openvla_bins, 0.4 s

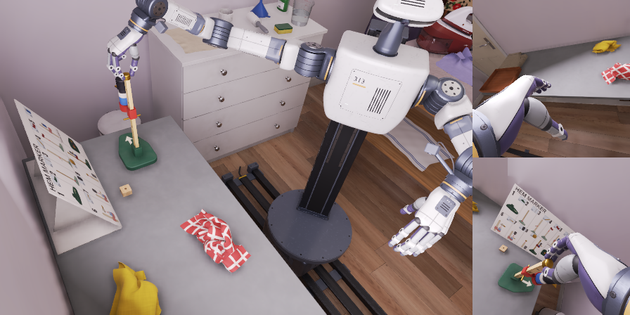R -338 -258 1104, -10 72 68, -83 32 -46, 16, tips 16 29 124, 24 60 126, 6 61 126, -10 43 56, -22 42 51. L 403 171 888, -39 52 76, 50 -58 65, 96, tips 15 12 123, 21 -106 124, 4 -106 125, -13 -107 122, -28 -104 102. Base. Camera 991, 10 -70 -70

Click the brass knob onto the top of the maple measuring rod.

128 128 128 128 128 128 2 128 127 128 128 129 128 128 129 129 128 128 128 128 128 128 128 128 128 128 128 128 255 128 128 128 128 128 128 128 128 128 128 128 128 128 128 128 128 128 128
